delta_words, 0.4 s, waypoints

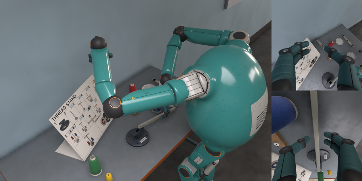R 93 1028 1093, -16 98 -14, 68 1 -73, 38, tips 0 -28 146, 12 27 147, -12 27 147. L -220 654 1138, -13 71 70, 98 0 18, 40, tips 0 29 145, 12 -28 147, -12 -27 146. Base. Camera 1088, -3 61 79, 100 5 0

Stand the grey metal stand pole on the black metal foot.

R down 17 cw 1 tipright 1 open 1t500500500i500500500m500500500 L right 0t500500500i500500500m500500500 B501500500
